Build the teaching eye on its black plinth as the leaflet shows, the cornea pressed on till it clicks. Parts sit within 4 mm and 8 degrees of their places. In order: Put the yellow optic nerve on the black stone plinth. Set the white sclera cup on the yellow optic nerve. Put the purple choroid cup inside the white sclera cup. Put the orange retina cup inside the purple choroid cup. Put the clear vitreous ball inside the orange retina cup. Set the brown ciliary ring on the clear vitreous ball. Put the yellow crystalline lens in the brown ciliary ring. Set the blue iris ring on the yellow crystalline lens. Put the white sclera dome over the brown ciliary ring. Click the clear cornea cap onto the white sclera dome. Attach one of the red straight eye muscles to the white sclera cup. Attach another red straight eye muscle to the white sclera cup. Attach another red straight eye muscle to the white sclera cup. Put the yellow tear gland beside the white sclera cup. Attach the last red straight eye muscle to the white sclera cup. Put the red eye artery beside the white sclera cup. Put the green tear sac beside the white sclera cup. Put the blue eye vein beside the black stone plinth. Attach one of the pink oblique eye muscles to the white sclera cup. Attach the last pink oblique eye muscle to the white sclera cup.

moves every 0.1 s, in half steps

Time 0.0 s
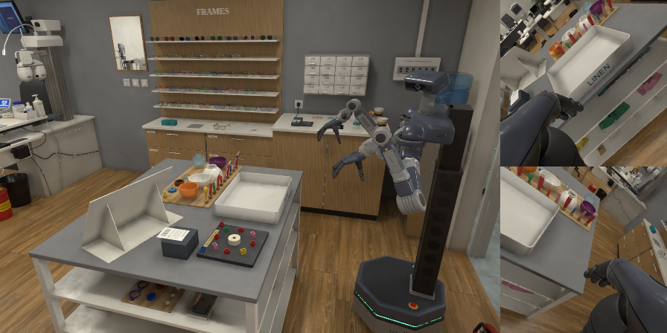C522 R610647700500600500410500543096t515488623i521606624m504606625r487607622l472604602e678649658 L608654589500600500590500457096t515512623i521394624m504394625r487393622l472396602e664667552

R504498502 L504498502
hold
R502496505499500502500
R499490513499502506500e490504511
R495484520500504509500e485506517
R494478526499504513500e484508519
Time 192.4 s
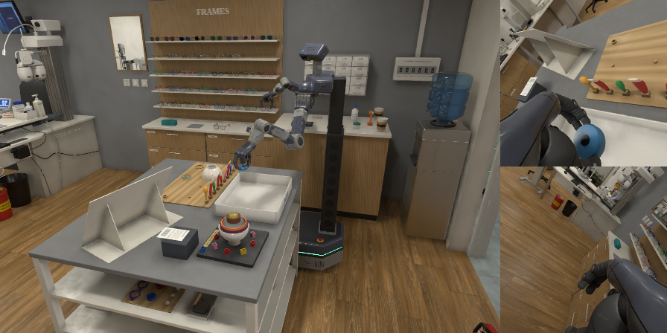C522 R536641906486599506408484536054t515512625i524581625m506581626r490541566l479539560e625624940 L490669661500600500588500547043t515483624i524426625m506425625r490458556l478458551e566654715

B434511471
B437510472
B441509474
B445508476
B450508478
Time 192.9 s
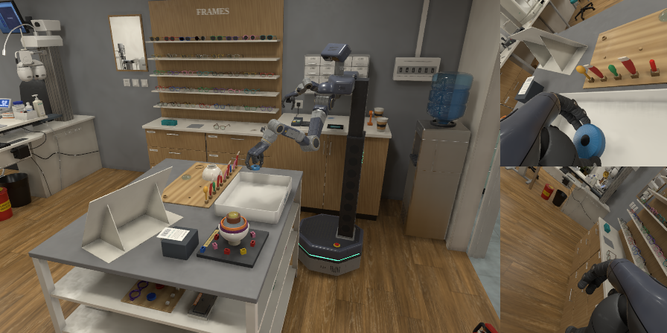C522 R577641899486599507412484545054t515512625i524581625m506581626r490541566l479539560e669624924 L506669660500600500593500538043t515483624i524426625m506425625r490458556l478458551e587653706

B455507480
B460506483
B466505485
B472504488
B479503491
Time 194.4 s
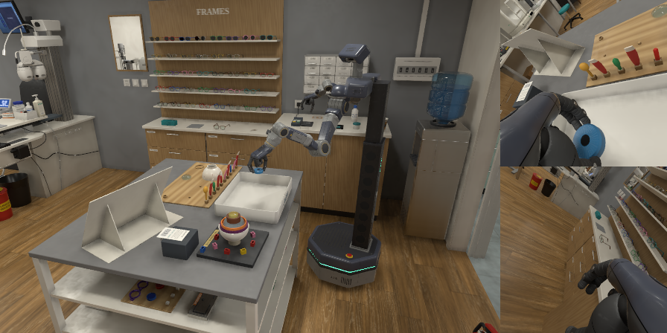C522 R607641875487599509418484556054t515512625i524581625m506581626r490541566l479539560e701624888 L507668647500600500597500526043t515483624i524426625m506425625r490458556l478458551e593654682

B487556480
B487559479
B486562479
B485563478
B486564477
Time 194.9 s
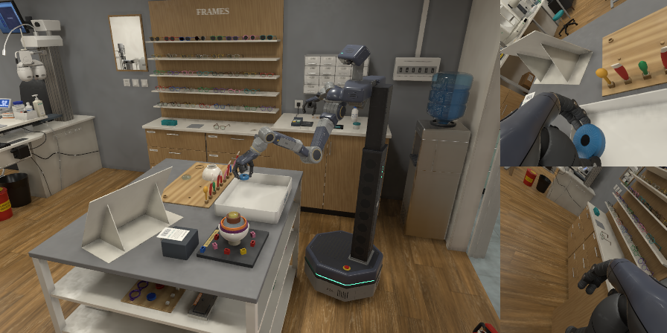C522 R607641848488599510423484562054t515512625i524581625m506581626r490541566l479539560e701624853 L488669628500600500598500518043t515483624i524426625m506425625r490458556l478458551e577654657

B486563478
B486561479
B487558480
B488554481
B489549483
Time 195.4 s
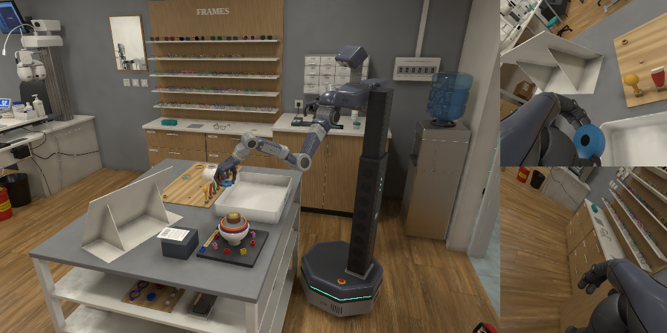C522 R603641820489599511428484568054t515512625i524581625m506581626r490541566l479539560e698624818 L467669611500600500599500510043t515483624i524426625m506425625r490458556l478458551e558653632

B490543485
B492536487
B493528489
B495521492
B497513496
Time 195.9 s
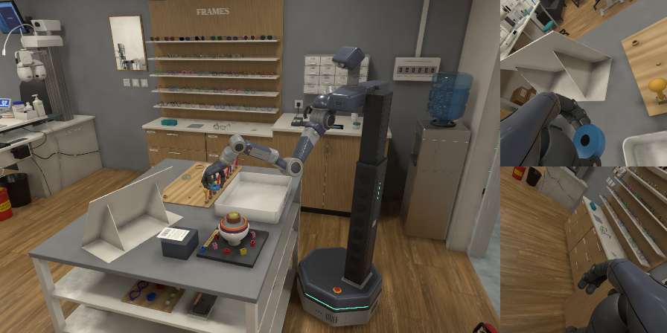C522 R601641805490599512432484571054t515512625i524581625m506581626r490541566l479539560e696624798 L455669602500600500600500506043t515483624i524426625m506425625r490458556l478458551e547654619

hold
hold
hold
hold
hold
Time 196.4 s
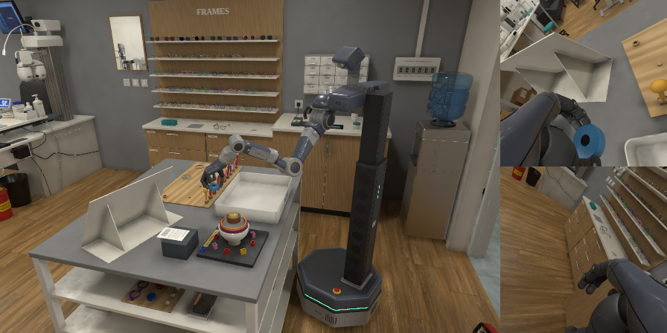C522 R601641805489599511432485572054t515512625i524581625m506581626r490541566l479539560e695624797 L455668602500600500600500505043t515483624i524426625m506425625r490458556l478458551e546654619

L503500492
L511496477500498500500
L522490459500496500500
L532486436500494500500
L540486419500492500500
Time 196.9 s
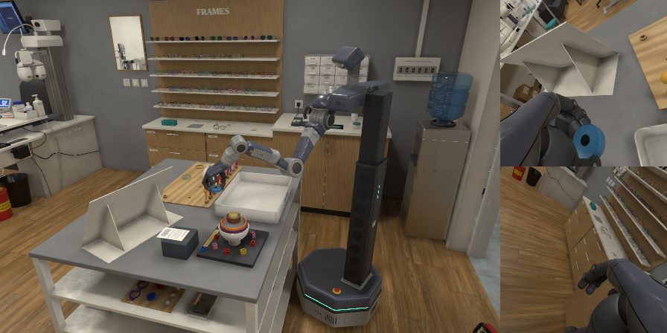C522 R600641804490599511432485571054t515512625i524581625m506581626r490541566l479539560e695624797 L458668595500600500600500507043t515483624i524426625m506425625r490458556l478458551e548653616

L544488409500490500500
L542488407500490500500
L542490407500490500500
L544490407500492500500
L544492409498492500500
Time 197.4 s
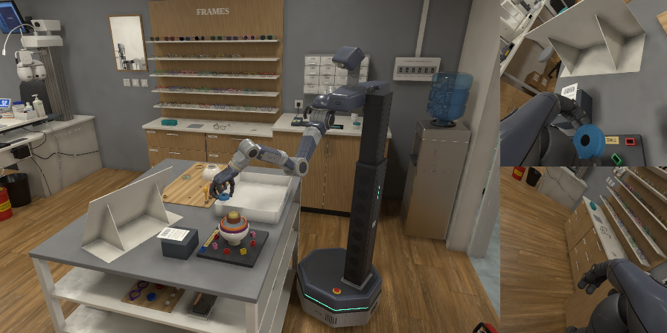C522 R601641804490599511432484571054t515512625i524581625m506581626r490541566l479539560e695624797 L470665568500600501599500517043t515483624i524426625m506425625r490458556l478458551e552649608

L544494409498490500500e519476466
L541500413500490500500t500484497i500507499r500499500
L538506423500492502500
L528514444
L519518464498496500500
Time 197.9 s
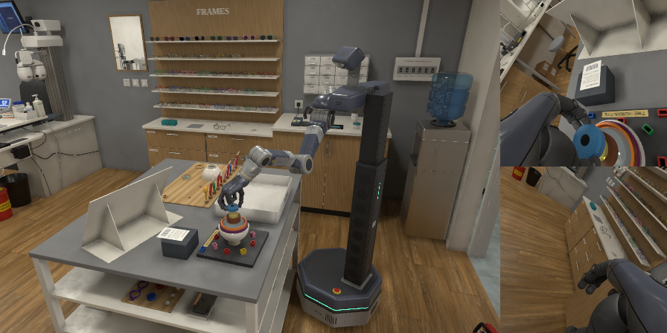C522 R601641804489599511432484571054t515512625i524581625m506581626r490541566l479539560e695624797 L479666547500600500597500524043t515483624i524426625m506425625r490457556l478458551e556643601

L509512483
hold
hold
R504500501
L504498501
hold
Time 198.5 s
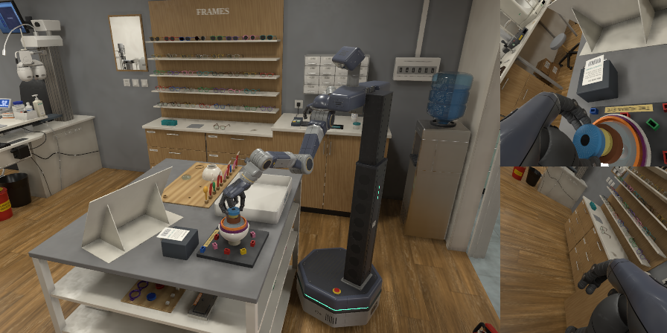C522 R601641804490599511432485571054t515512625i524581625m506581626r490541566l479539560e695624797 L480668544500600499597500525043t514483624i524426625m506425625r490457556l478458551e556643600

L502500502502500500500t502485498
L501502506
L501502508504500501500
L501504510
L499504508502500500500
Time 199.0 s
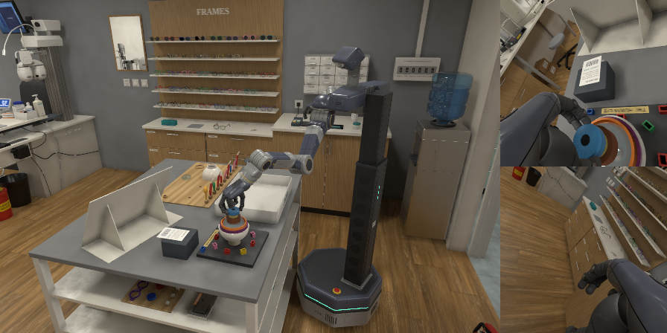C522 R601641804490599511432485571054t515512625i524581625m506581626r490541566l479539560e695624797 L480669546500600502597499525043t515483624i524426625m506425625r490457556l478458551e556643601

L501508504
L502508500
L502510498
L502510498
L504510501
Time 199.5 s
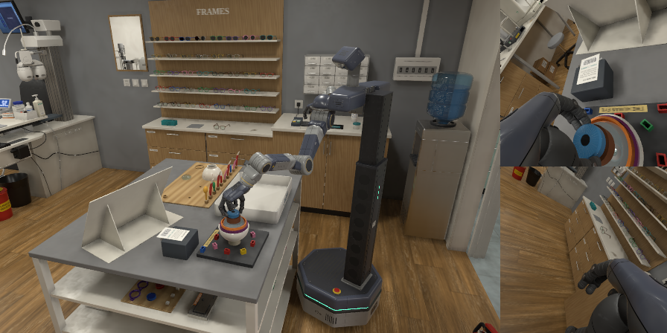C522 R601641804490599511432485571054t515512625i524581625m506581626r490541566l479539560e695624797 L480672546500600502597499525043t515483624i524426625m506425625r490457556l478458551e556644601

L504508501
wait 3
Lt502486498m500506499
L502504500t501494500i499503500m500503500
Lt500501500i500499500m500499500
Lt500502500i500498500m500498500
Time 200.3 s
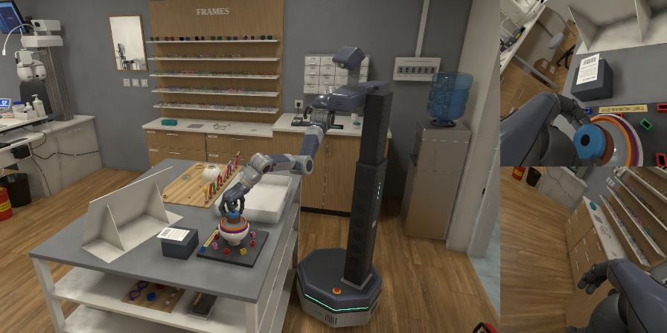C522 R601641804490599511432485571054t515512625i524581625m506581626r490541566l479539560e695624797 L480673546500600502597500525046t515485625i524425626m506424626r490457556l478458551e556645602

Lt500503500i500497500m500497500
L502502500t500503500i500496500m500496500
Lt500508500i500490500m500490500r500502502l500501501
Lt500516500i500483500m500483500r500501504l501502505
Li500485500r500503505l500501503
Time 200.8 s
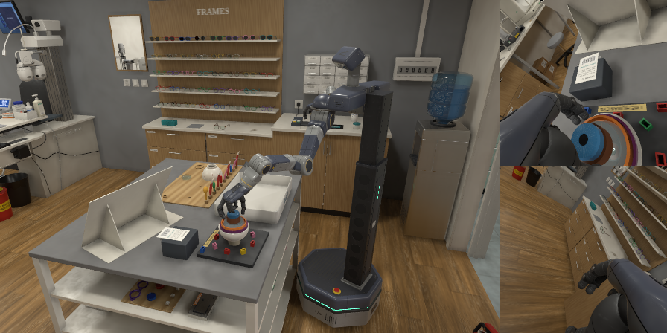C522 R601641804490599511432485571054t515512625i524581625m506581626r490541566l479539560e695624797 L480674546500600502597499525073t515497625i524410626m506409626r490459559l478460554e556645602

Lr500501506l501501506
hold
Li499499500r500499503
L504496501t500499500r500500502
L504482501r500500502l500501501
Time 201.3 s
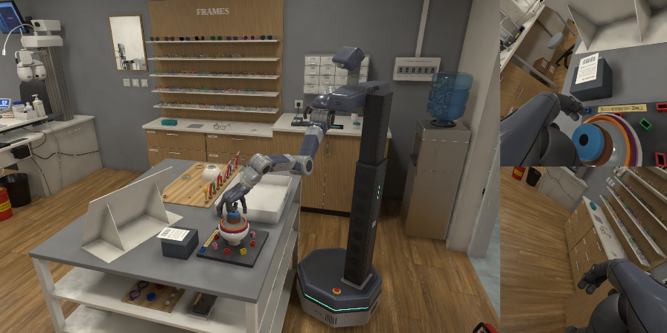C522 R601641804490599511432485571054t515512625i524581625m506581626r490541566l479539560e695624797 L480673546500600502597499525083t515502625i524404626m506404626r490460565l479460559e556645602

L504464501
L501460510
L496472526500502500500
L490484551500504500500
L485490575500504500500
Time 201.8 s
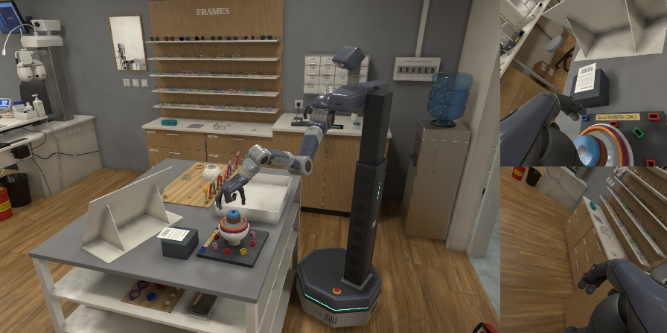C522 R601641804490599511432484571054t515512625i524581625m506581626r490541566l479539560e695624797 L478666552500600502597499524082t515502625i523404626m506404626r490460566l479461559e555645603

L481494590500506500500
L480494598500506500500e500532530
L481496600502506500500e500530530
L481498600502506500500e495528532
L479500600500506500500e493524533
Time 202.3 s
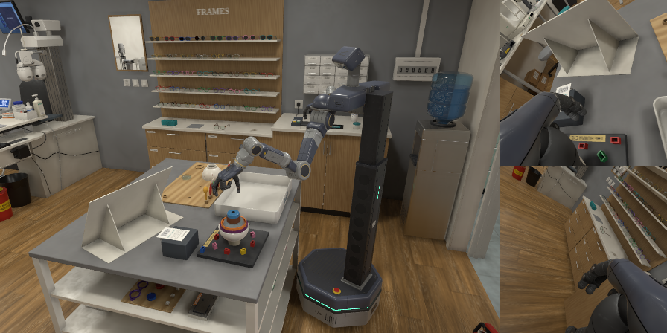C522 R601641804490599511432485571054t515512625i524581625m506581626r490541566l479539560e695624797 L472665582500600502598500518082t515502625i523404626m506404626r490460566l479461559e555655612

L479502600500506500500e493520533
L479502600500506500500e491518531
L479502600500506500500
L479502600502506500500
L479504600502506500500
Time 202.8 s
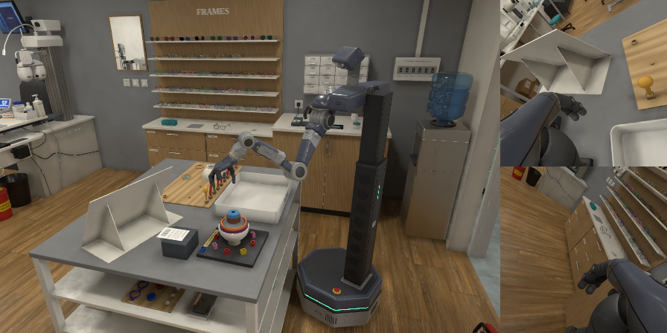C522 R601641804490599511432485571054t515512625i524581625m506581626r490541566l479539560e695624797 L465666609500600502599500513082t515502625i523404626m506404626r490460566l479461559e553660621

L479504600500506500500
L479504600500506500500
L480504598500506500500
L480506598500506500500
L479506600500506500500e480496525
